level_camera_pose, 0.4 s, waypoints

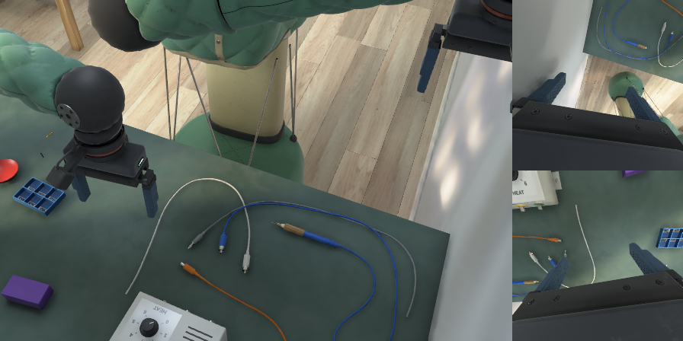R -223 656 464, -3 100 -9, -97 0 26, 110. L 287 444 493, 0 100 0, -94 0 33, 110. Camera 779, 0 78 63, 100 0 0
R444664366497600491403500526110 L572611373500600500406500533110

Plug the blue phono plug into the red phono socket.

R473669359497599486402500522110
